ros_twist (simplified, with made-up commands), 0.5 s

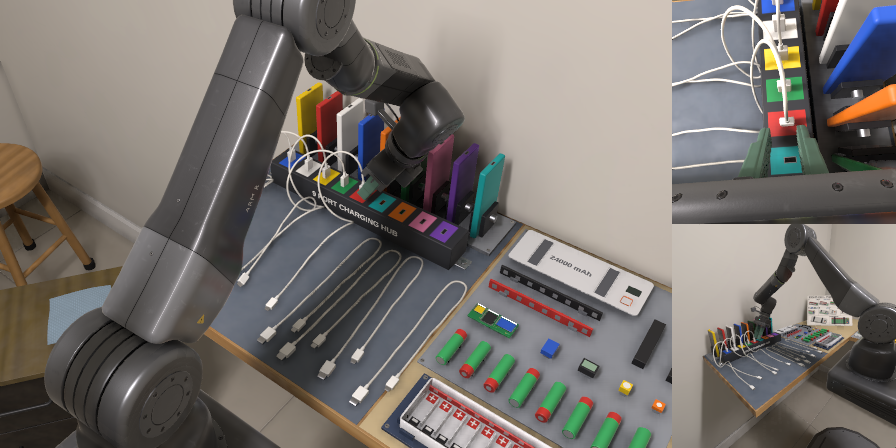R 647 96 80, 1 50 -87, 100 -1 0, 27. Base. Camera -119 -424 836, 58 46 -67, 60 -80 -2

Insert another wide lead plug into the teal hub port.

twist: {linear: {x: -0.176, y: -0.023, z: 0.084}, angular: {x: -0.44, y: 0.45, z: -0.43}}
gripper: {position: 0.027}
cmd_vel: {linear: {x: 0.000, y: 0.000}, angular: {z: 0.000}}
